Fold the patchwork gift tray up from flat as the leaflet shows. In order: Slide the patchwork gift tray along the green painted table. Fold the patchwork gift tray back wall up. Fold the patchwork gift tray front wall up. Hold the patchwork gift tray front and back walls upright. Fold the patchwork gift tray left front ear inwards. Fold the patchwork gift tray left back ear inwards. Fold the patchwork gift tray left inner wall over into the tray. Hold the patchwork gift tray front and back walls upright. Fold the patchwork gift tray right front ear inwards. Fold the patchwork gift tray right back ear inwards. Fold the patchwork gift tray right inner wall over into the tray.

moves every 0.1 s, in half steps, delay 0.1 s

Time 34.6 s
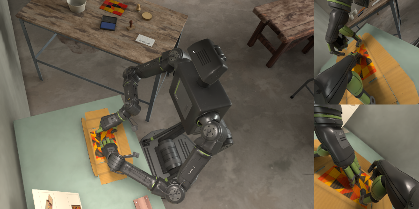C556 R480829416478597491410476463036t515511612i515582613m506543574r490540566l479539559e510811504 L491841392497600502532503405096t514537605i521370607m504370608r487369605l469375584e565802337

R582510521500472500500e514504545
R576520519500478500500e521510537 Lt500500499
R562532517e528516529
R544540515e528518522
R525538508 Lt501501499
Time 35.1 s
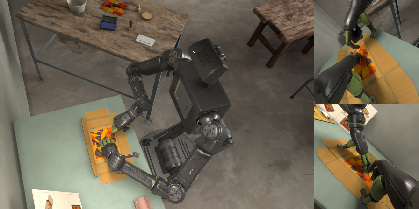C556 R499833421480597487419476446036t515511612i515582613m506543574r490540566l479539559e515813513 L492841392497600502532502405096t514537605i521370607m504370608r487369605l469375584e565802338

R507530504 Lm499516509
R492516499
R484506497 Lt501501499
R479506495
R477504494
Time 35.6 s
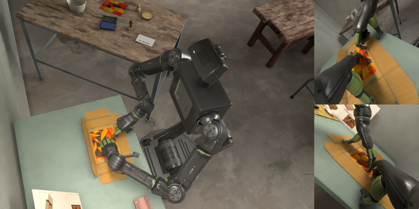C556 R502839421480597487419476446036t516512612i515582613m506543574r490540566l479539559e518815515 L492841392497600501532502405096t514537605i521370607m504370608r487369605l469375584e565802338

R482504496t499499501 Lt501501499
R488504498500500500500
R490506499t499501501
Lm500515509
Rt499502501 Lt501501499
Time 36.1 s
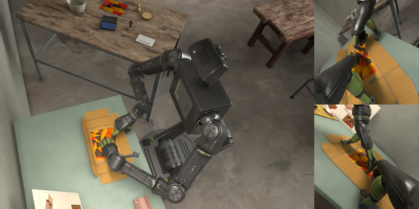C556 R500839421481597487419477446038t516510612i515582613m506543574r490540566l479539559e517814515 L492841392497600501532502405096t515537605i521370607m503370608r487369605l469375584e565802338

R484506497t498502501 L508532496
R480504496 L509532497
R480502497t498503500 Lt501501499m501515509
R484500499t498505500 Lt501500501
R484498499t498507499
R486494497t497508499 Lt500499501m503515509
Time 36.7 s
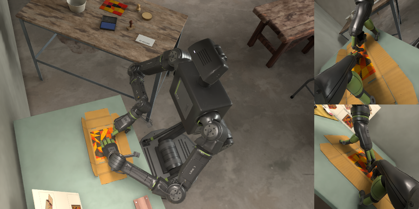C556 R499838420482598488419478446041t516507614i515582613m506543574r490540566l479539559e516814514 L492841392497600501533502405096t515537605i521370607m502370608r487369605l469375584e565802337

R486490497t497509498 Lt500499501
R486486497t497509497 L509532497
R486484497t498509497 Lm504516509
R485482495t498509496 Lm505516509
R483480494t498509496 Lm506516509
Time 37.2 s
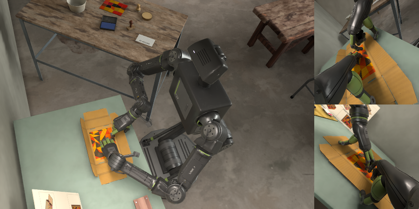C556 R498836420481597488419478446039t515509614i515582613m506543574r490540566l479539559e515814514 L492841392497600501533502406096t515537606i521370607m501369608r487369605l469375584e566802337

R481478494t498510496
R477478492497502501500 Lm507516509
R475480494499504502500t499509496
R471480492499508502500 Lm508517509
R467484491499510502500
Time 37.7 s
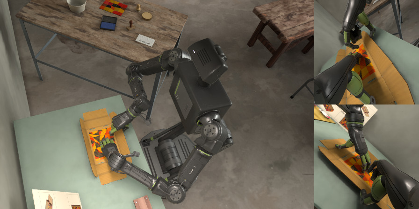C556 R496831420481597488418478447036t514511612i515582613m506543574r490540566l479539559e513812512 L492841392497600500534502406096t515536606i521370607m501369608r487369605l469375584e566802337

R461488491499510502500e486490485 Lt500499501m509517509
R457490490499512502500t501503500e485490482
R454496491499514502500t501502501 Lm509517509
R458502492499514502500t501501502 Lm509518509
R461506491499512502500t500500502 Lm509518508
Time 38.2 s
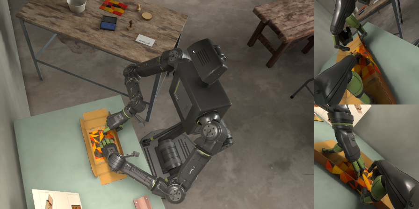C556 R487828417479597490414477455031t514516609i515582613m506543574r490540566l479539559e510811507 L491841391497600501535502406096t515537606i521370607m503369608r487369605l469375584e566802337

R465508492500512500500t500499502
R478506497t500499502
Rt500499502
hold
Rt500499501 Lt499499501
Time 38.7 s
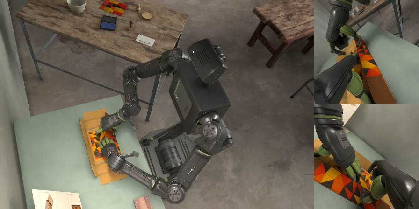C556 R480829416479597491410477462034t515513612i515582613m506543574r490540566l479539559e510811504 L491841391497600501535502406096t516537606i521370607m504369607r487369605l469375584e565802337

Rt500498500 Lm508519509
Rt500494503i500507502m500501505r500500501 Li501500500
R500500500t501481507i501520502m498512524r499502514l500499504 Lt498499501
Rt501466503i503535498m497546540r497525542l499507529
Rt499461492i505536493m498577530r494565545l494540546 Lm508519510
